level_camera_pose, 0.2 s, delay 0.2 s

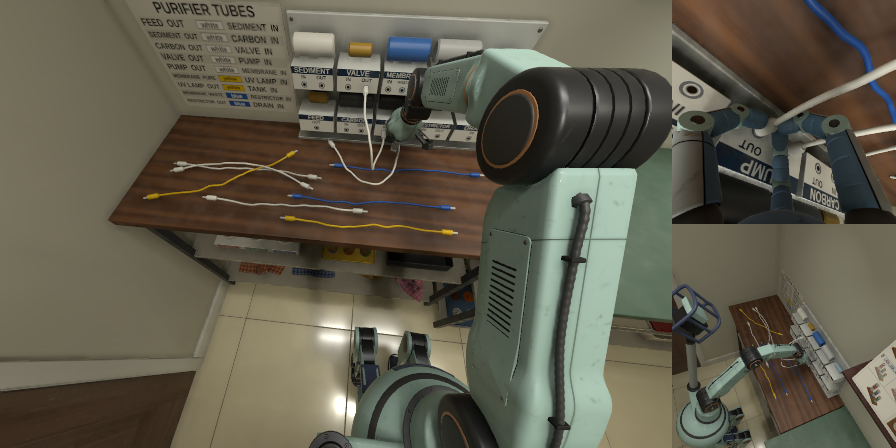R 189 514 607, -4 91 41, -98 3 -17, 9, tips 0 -27 132, 5 -2 133, -5 -2 132. Base. Head 6 60. Camera 566, 0 87 50, 100 0 0
R547628402496591541402503483009t500500500i500500500m500500500 B500500500 E500500

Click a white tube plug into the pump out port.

R547628405495590542402503481023t500514493i476491476m525491476
